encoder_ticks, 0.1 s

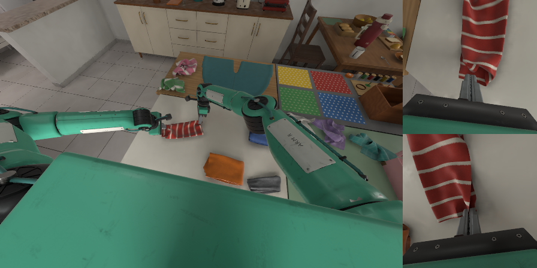R joints 74 -18 -120 26 -57 74 113, 625 133 821, -30 9 -95, 92 28 -26, 2. L joints 54 68 -87 121 -143 56 172, 506 317 874, 45 -6 -89, -87 -23 -43, 1. Torso joints 726. Base. Head 12 58. Camera 123 17 1502, 51 11 -85, 21 -98 0
2889,1847,678,2348,1395,2894,3336,2,2657,2819,1063,3429,416,2691,4002,1,726,0,0,2048,2184,2708

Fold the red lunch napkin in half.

2889,1845,678,2343,1395,2896,3335,20,2657,2819,1063,3429,416,2691,4002,5,726,0,0,2048,2183,2708
